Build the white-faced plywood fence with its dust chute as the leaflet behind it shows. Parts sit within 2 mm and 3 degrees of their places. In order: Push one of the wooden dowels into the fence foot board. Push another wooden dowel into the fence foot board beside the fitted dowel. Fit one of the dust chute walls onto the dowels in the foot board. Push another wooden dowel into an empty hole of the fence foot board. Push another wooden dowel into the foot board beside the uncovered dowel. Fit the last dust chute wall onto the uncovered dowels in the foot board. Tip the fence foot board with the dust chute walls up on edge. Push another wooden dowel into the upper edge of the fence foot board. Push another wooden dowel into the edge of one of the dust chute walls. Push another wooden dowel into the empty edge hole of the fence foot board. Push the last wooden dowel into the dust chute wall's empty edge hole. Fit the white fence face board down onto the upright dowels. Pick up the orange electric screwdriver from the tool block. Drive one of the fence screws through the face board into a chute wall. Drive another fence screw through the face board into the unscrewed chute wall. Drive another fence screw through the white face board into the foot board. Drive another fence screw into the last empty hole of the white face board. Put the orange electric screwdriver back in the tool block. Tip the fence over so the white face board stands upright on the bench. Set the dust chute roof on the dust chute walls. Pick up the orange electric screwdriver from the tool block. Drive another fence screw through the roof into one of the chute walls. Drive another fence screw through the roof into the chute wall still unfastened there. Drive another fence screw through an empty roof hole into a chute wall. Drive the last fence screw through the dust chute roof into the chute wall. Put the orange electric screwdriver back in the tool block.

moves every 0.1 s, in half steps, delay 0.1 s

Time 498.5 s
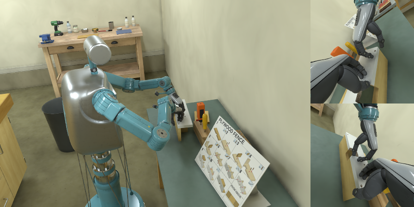C528 R515730616503600504567496574040t515519624i521573626m504575626e489695525 L519730642503600498426503567016t515469624i523438624m506439624e439696691

Rm500502501
hold
Ri501503500
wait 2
R498514499m500501501 L496516505t500501500
R499500502 L498502506
R501484503 L499484504
R501466503 L499468502t500502500i500499500m500498500
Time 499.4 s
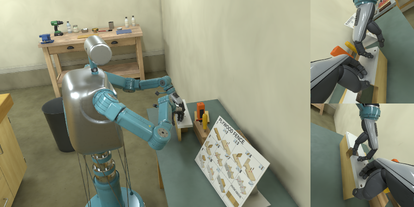C528 R515729616501600501567499575042t515519624i522576626m504576626e489694525 L519729643501600499425501567016t515469624i524437625m506438625e439696691

R499456502i499499500m500499500 L500456500t500501500
R500460500i499498500m500498499e514478503 L500460500
R500476500 L500476500
L500492500
hold
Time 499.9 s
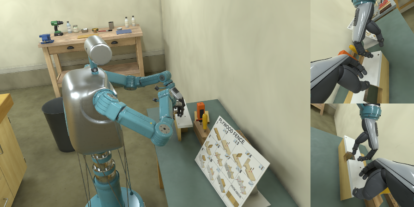C528 R515721616500600500567500575041t515519624i521574626m504574625e492690527 L519721643500600500426500567019t515470624i524436625m506436625e441692692

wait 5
L500504500
hold
L500502500
hold
hold
Lt500501500i500498501
Lt500510502i500491502m500494502
Lt500521502i499477503m500485503
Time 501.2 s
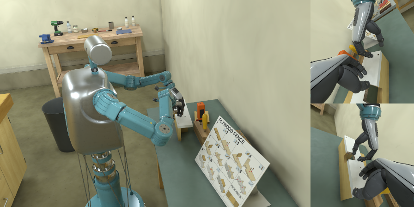C528 R515721616500600500567500575040t515519624i521574626m504574625e492690527 L519721643500600500426500567019t515470624i524436625m506436625e441692692

Lt500533500i498470501m499470502
Lt500533497i497474498m498467499
Li498484497m498477498
Li499488497m499489499
Lm500493499
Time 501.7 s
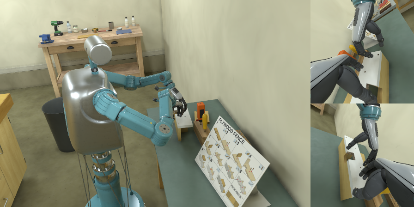C528 R515721616500600500567500575040t515519624i521574626m504574625e492690527 L519721643500600500426500567092t515508624i521402626m504400627e441692692

Lt500502500
Lm500497499
hold
Lt500499500i500501500
L489492511t500493502i500506501m500506500
